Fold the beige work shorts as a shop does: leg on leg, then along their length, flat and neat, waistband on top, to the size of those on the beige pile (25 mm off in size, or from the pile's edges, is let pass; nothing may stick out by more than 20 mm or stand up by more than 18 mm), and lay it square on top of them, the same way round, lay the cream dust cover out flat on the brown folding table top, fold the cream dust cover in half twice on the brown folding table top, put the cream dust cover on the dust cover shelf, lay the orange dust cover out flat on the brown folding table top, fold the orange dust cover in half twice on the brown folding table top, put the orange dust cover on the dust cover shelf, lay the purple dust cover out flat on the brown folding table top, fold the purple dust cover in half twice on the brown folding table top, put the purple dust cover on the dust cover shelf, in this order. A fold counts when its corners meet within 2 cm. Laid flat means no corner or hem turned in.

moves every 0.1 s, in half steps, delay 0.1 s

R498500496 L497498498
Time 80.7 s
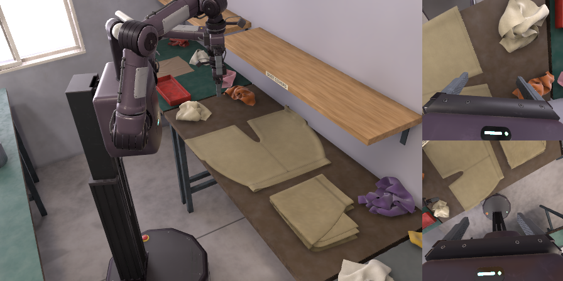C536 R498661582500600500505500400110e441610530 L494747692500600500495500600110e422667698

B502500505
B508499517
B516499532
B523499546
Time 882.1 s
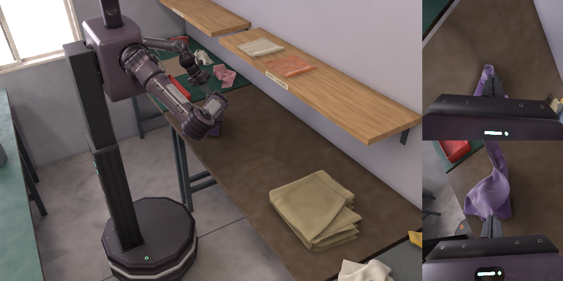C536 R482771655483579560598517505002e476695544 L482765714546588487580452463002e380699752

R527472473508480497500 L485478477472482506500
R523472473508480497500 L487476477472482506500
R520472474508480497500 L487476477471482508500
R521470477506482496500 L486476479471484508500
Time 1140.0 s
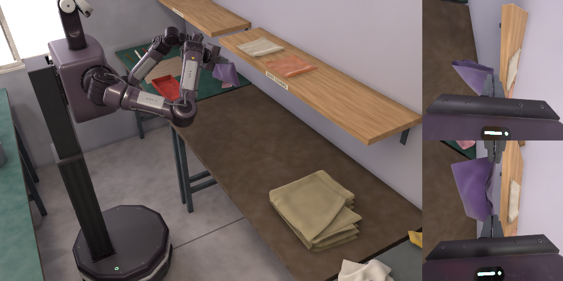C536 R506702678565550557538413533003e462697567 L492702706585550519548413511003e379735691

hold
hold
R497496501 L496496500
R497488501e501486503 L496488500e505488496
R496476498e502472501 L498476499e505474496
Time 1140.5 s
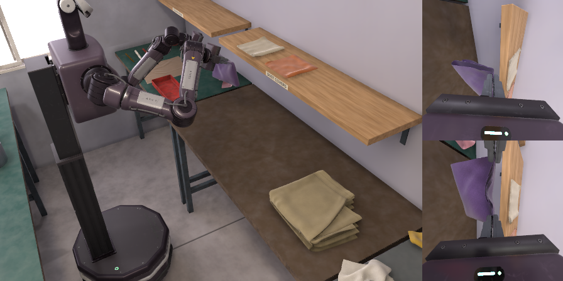C536 R506701678565550557538413533003e462696567 L492701706585550519548413511003e379734691

R496464498e501464503 L498466499e503462499
R496454500e502460505 L496456498e506456501
R496446500e502456510 L496448500e512454499
R497452501e501458507 L497452501e510456498
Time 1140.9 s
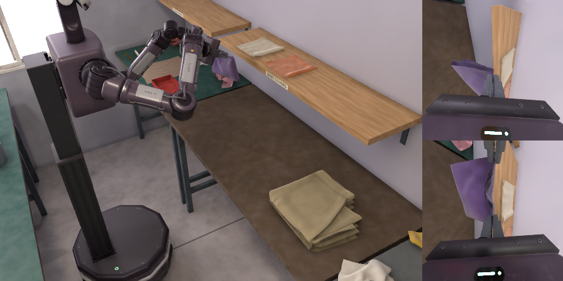C536 R506691678565550557538413532003e462688568 L492691706585550519548413511003e380726690

R498458499e500460504 L497458501e505458498
R498462499e499462502 L497464501e502460501
R496460498e499462502 L496462500e504458502
R496462500e499462502 L496462500e504458502
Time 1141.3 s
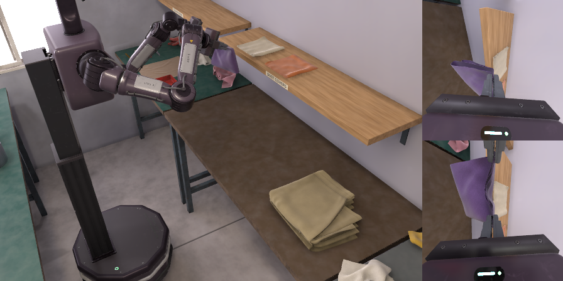C536 R506683678565550557538413533003e462679568 L492683706585550519548413511003e380717690

R496460500e501460503 L497460501e504458500
R496462500e501462503 L498462499e504460500
R498460499e501462503 L496460498e504460500
R498462499e499464502 L496462500e504460502
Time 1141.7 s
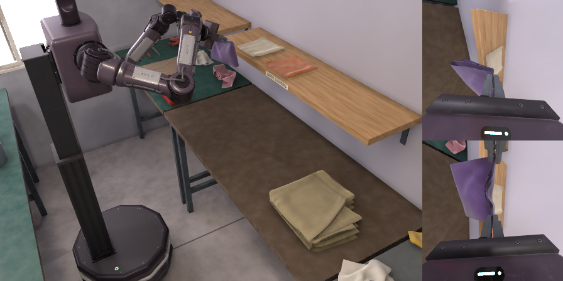C536 R506674678565550557538413533003e462670568 L492674706585550519548413511003e380709690

R496462500e499464502 L497464501e502460501
R496460500e501462503 L497462501e504458502
R496460500e501460503 L496460500e504458500
R496462500e501462503 L496462500e504458500
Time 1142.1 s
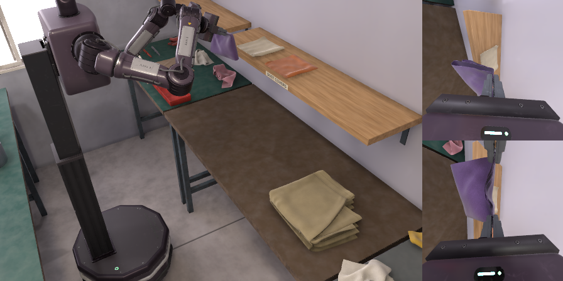C536 R506666678565550557538413533003e462662568 L492666706585550519548413511003e380700690

R498460499e501462503 L496462498e504458500
R498466499e499464502 L498466499e501460503
R496476500e498470499 L497476501e496466503
Le496482503
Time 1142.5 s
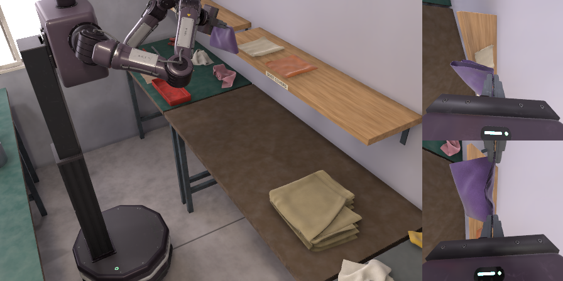C536 R506659678565550557538413533003e462654567 L492659706585550519548413511003e379692691

hold
hold
R498496499
hold
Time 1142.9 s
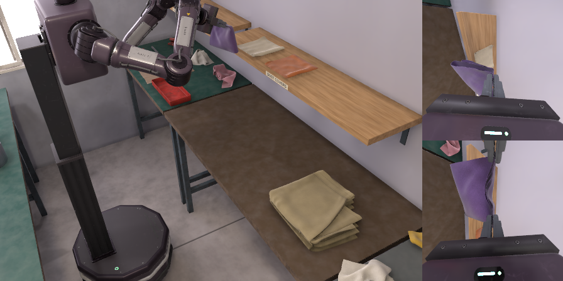C536 R506659678565550557538413533003e462654567 L492659706585550519548413511003e378692691

hold
E500490
E500466
E500437
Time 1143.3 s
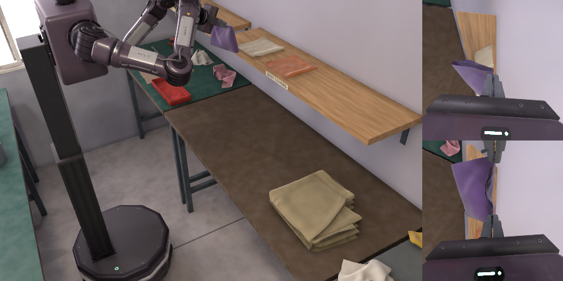C536 R506659678565550557538413533003e462654567 L492659706585550519548413511003e378692691

E500420
E500423
E500447
hold
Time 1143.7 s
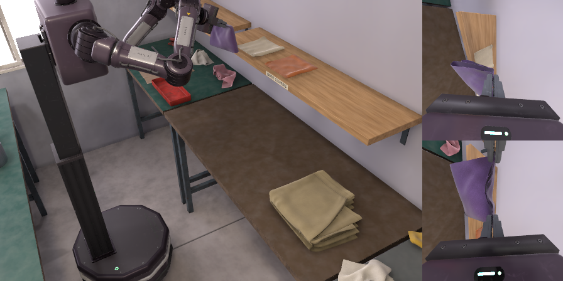C536 R506659678565550557538413533003e462654567 L492659706585550519548413511003e378692691

hold
hold
hold
hold
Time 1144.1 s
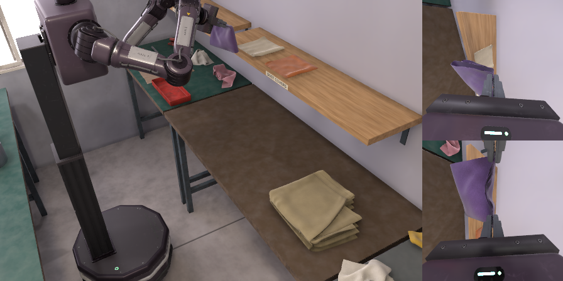C536 R506659678565550557538413533003e462654567 L492659706585550519548413511003e378692691

hold
hold
B500497500
B501491500
B502483500
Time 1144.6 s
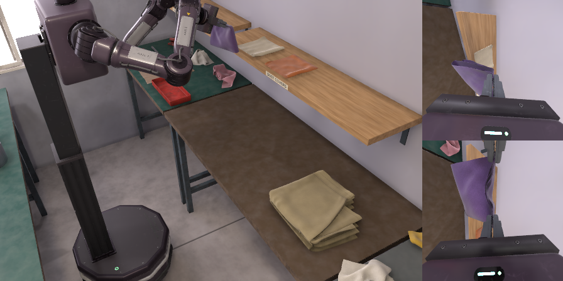C536 R506659677565550557538413533003e463654565 L492659705585550519548413512003e379692689

B503475500
L504498488501500503500 B503469500
B504463500
B505458499
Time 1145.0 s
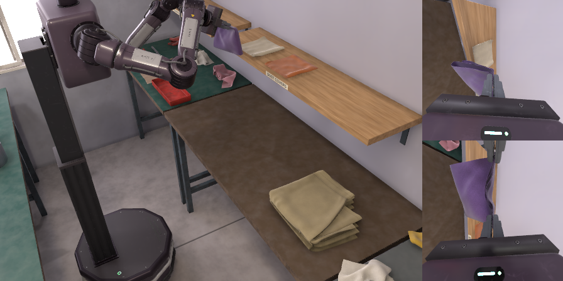C536 R513659667565550557538413533003e470654554 L499659695584550519549414511003e387692678

B505453500
B505449500
B506445500
B506443500
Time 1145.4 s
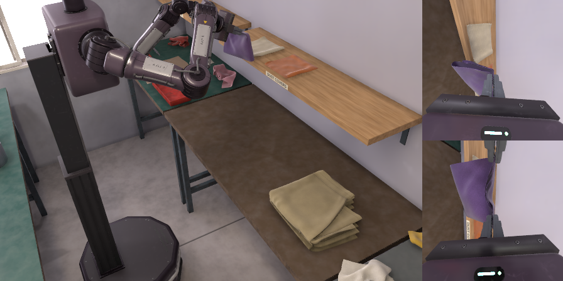C536 R525659649566550557538413533003e483654535 L511659677584550519549414511003e400692659

B506441500
B507440499
B507440499
B506441500
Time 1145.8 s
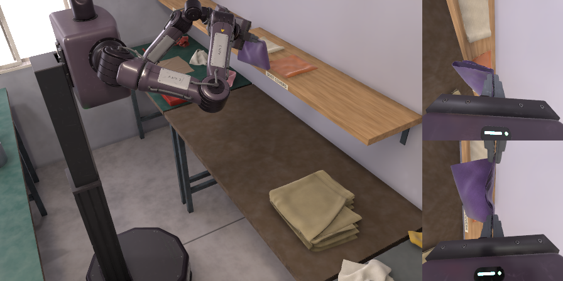C536 R540659626566550557538413532003e497654513 L526659654584550519549414511003e415692637

B506442500
B506445500
B506449500
B505454500
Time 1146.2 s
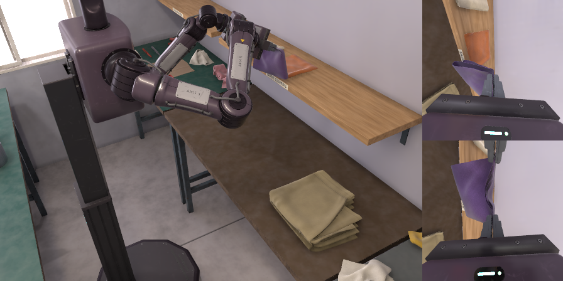C536 R554659605565550557538413532003e511654492 L540659632584550519549414511003e428692616

B504458500
B504464500
L494498504 B503470500
B502477500
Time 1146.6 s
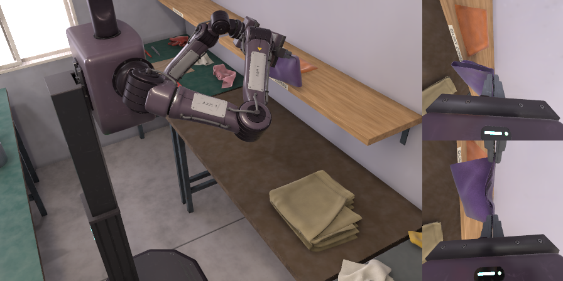C536 R564659590565550557538413532003e520654478 L550659618584550519549414511003e437692602

B502484500
B502491500
B502496500
B508495500
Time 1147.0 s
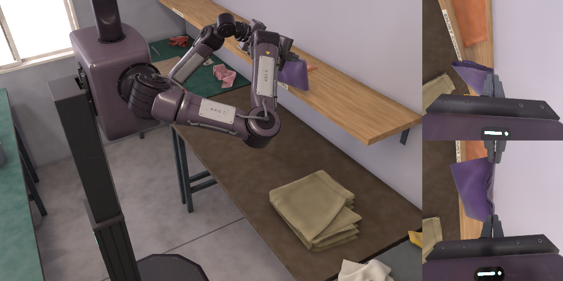C536 R567659584565550557538413532003e523654474 L553659613584550519549414511003e440692598

B517490500
B527484500
B534479500
B537477500
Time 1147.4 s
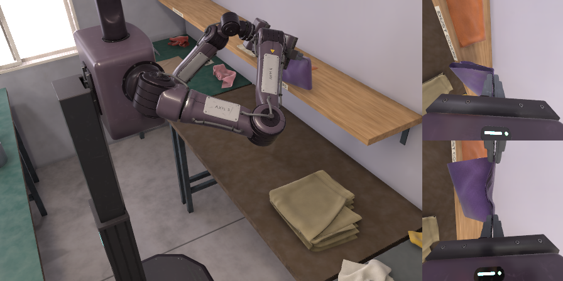C536 R576658585566550557537413533003e535654474 L562658613585550519549413511003e453692597

B536478500
B532481500
B525485500
B516490500
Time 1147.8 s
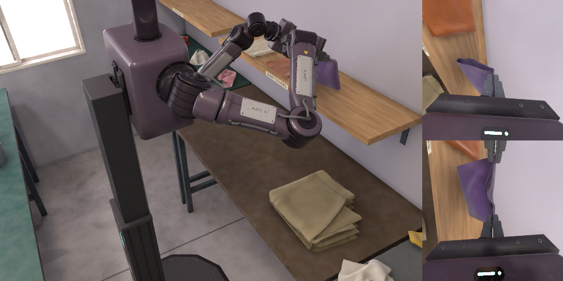C536 R597660582565550557538413532003e552654472 L583659611584551519550414511003e469692596

hold
hold
hold
hold
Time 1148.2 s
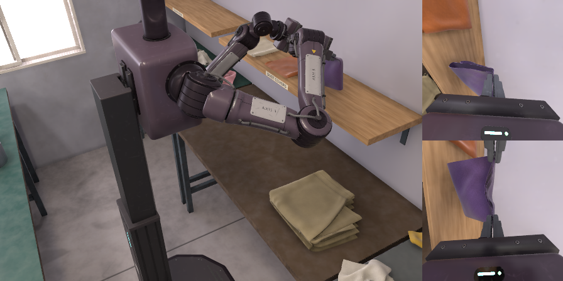C536 R598658583566550557538413532003e554654472 L584659611584550519549414511003e471692595

hold
hold
hold
hold
